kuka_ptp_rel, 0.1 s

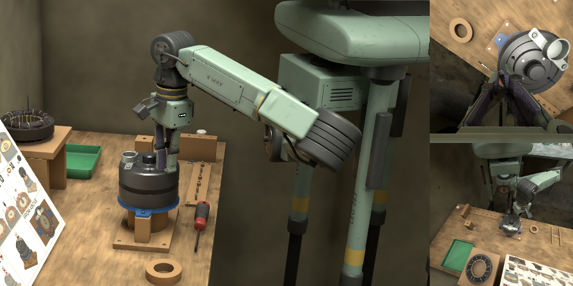R joints -78 108 57 127 56 103 -73, 532 47 180, 0 0 -100, 27 -96 0, 8. Torso joints 597. Base. Camera 954 1372 768, -34 -87 -36, -94 34 6

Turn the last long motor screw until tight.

PTP_REL {A1 -0.04, A2 -0.03, A3 -0.04, A4 -0.14, A5 -0.03, A6 0.17, A7 12.10}
GRIP(5.2)
